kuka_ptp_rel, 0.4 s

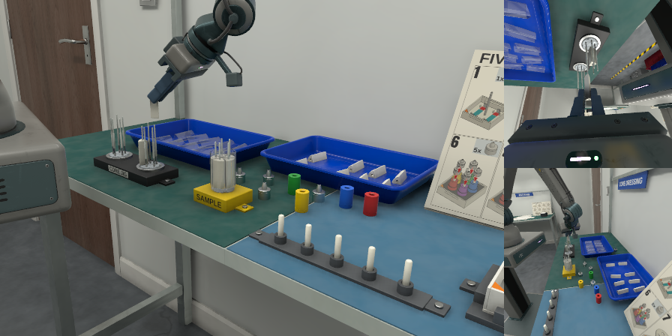R joints 7 33 8 121 36 62 -154, 393 128 168, -42 58 -70, -80 -60 -1, 11. Torso joints 572. Base. Camera 71 -678 304, 53 79 -31, 83 -56 2

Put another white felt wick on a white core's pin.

PTP_REL {A1 0.42, A2 0.26, A3 0.02, A4 0.51, A5 0.82, A6 -0.88, A7 -0.29}
GRIP(9.8)
